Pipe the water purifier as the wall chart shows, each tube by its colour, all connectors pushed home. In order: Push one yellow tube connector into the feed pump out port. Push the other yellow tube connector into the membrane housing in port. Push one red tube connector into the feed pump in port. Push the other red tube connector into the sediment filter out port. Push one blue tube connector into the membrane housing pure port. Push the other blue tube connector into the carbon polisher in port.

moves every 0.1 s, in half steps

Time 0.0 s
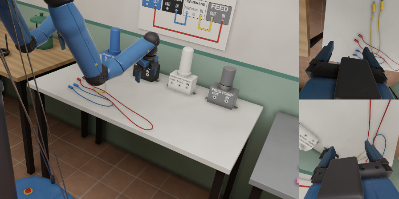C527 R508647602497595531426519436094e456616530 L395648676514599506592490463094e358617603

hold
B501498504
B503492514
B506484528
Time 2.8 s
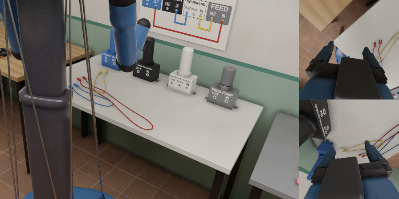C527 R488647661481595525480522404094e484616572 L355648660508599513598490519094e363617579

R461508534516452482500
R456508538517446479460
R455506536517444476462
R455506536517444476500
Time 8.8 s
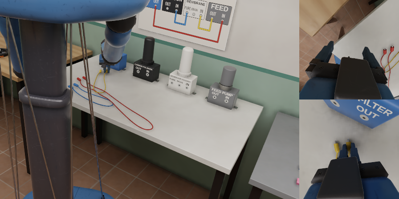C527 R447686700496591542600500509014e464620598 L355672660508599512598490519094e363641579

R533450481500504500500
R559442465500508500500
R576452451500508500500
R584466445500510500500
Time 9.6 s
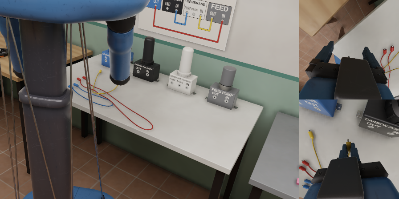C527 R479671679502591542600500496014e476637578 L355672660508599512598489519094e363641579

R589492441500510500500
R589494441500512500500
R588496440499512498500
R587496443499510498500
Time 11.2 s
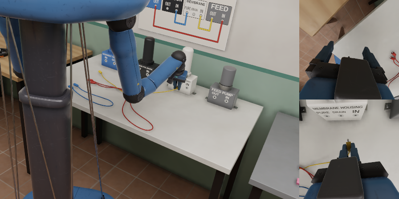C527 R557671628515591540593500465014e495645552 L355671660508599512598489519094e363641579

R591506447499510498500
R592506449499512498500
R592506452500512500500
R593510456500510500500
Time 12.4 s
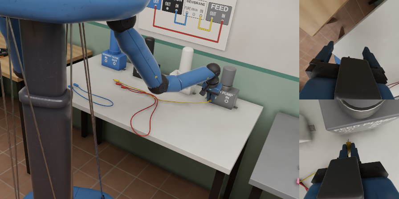C527 R603679618521591536586500449014e521633558 L355672660508599512598490519094e363641579

R500498500
hold
R501500502
R509500508
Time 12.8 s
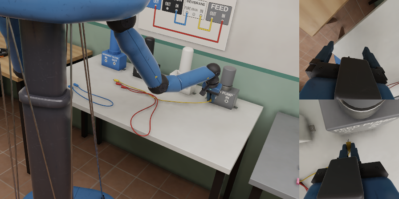C527 R603679618521591536586500449014e521633558 L355671660508599512598490519094e363641579

R517500515
R517500517
R512500518
R511500517
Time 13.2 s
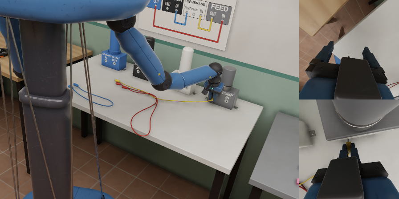C527 R607679622521591536586500449014e525630561 L355671660508599512598490519094e363641579

R510498515
R510498515500500500500
R512498518
R513498520
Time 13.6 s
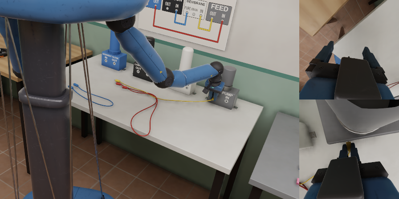C527 R607679624520592535586501450014e527627563 L355671660508599513598489519094e363641579

R513498520
hold
hold
R510498512
R504498505
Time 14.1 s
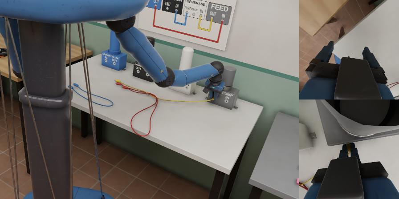C527 R608679624520592535586501449014e528627563 L355671660508599513598489519094e363641579

R499500496
hold
R497498497
hold
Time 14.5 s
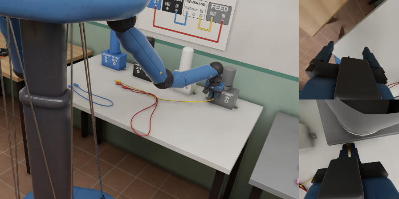C527 R608679624521591536586500449014e526628562 L355672661508599512598490519094e363641579

hold
R499500498500498500517
R500500500
R500500500500500500500
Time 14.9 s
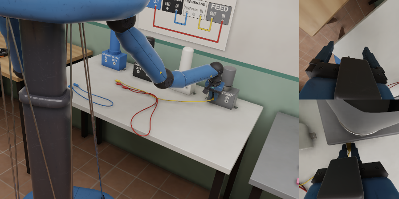C527 R608679624521591536587500450023e526628562 L355671660508599512598490519094e363641579

hold
R501498502
R500496503
R493484498
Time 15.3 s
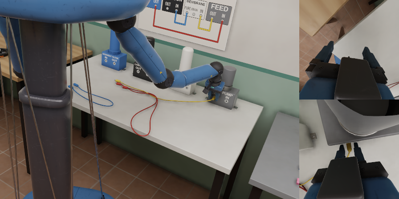C527 R608679624521591536586500450031e526628562 L355671660508599512598490519094e363641579

R481468492500498500500
R451460493500486497500
R419460501498472494500
R399470512498466494500
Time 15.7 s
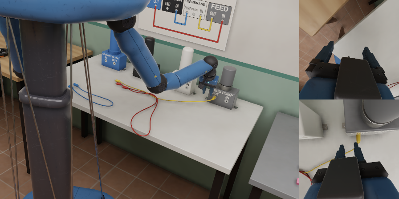C527 R595670624519590538593497462031e519634560 L355671660508599512598490519094e363641579

R392482522496464495500
R393490529496464495500
R395494533496462495500
R395496535496462495500
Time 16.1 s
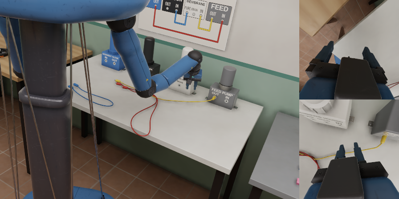C527 R574668629513591540599493486031e508640558 L355671660508599512598490519094e363641579

R395494535496462495500
R396496537495462497500
R396498540495464497500
R396498540496464498500
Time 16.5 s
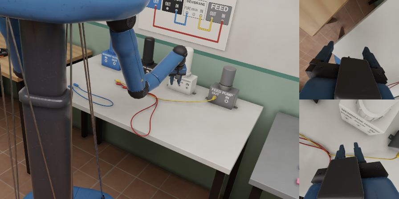C527 R548667639504592539598488517031e499642559 L355671660508599512598490519094e363641579

R396498540496462498500
R399498540496462501500
R397498541496462501500
R397498541496462501500
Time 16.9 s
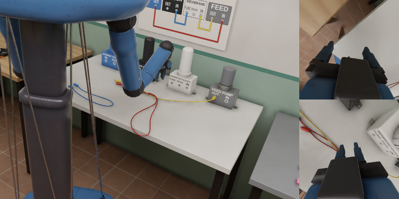C527 R526667648494593535589489545031e494642562 L355671660508599512598490519094e363641579

R398500539496462501500
R398502539497462503500
R399502540497462505500
R399502540495460507500
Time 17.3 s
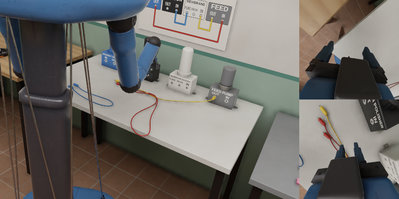C527 R506667656484594530575492566031e489641568 L355671660508599512598490519094e363641579

R398506539495460507500
R399512540498462507500
R400518539499462508500
R413530532499464511500
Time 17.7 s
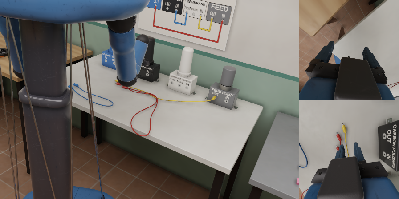C527 R481671665470594519548498587031e485637577 L355671660508599512598490519094e363641579

R430540525499470511500
R457538517499482506500
R481528508
R494514502
